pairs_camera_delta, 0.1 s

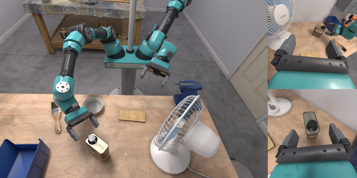R -209 187 632, 61 78 -15, -63 36 -69, 94. L 90 -43 668, -44 82 -38, -90 -42 12, 94. Camera 767, 8 -66 -75

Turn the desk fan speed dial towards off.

R: position x=+42 y=-12 z=-13 rotation rx=-4.4 ry=+0.2 rz=+7.1 | L: position x=+33 y=-40 z=+13 rotation rx=+0.1 ry=-0.6 rz=-0.7
